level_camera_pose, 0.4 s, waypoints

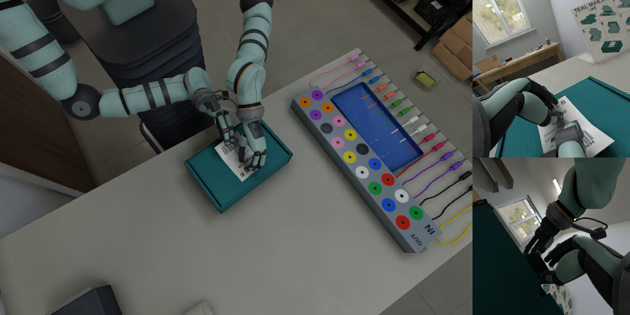R -24 595 264, 30 42 -86, 30 -89 -33, 15, tips 11 25 104, 18 52 105, 4 53 106. L 20 607 207, -27 89 -38, -60 15 79, 14, tips 13 -25 105, 18 -53 105, 3 -52 105. Base. Camera 697, 0 94 34, 100 0 0
R494649316530542414530411467015t500500500i500500500m500500500 L505652302473589462440515579014t500500500i500500500m500500500 B500500500

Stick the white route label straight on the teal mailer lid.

R492649319535548419528412460015t502501500 L505654302473589463440514579022t498506501i500500501m499497502
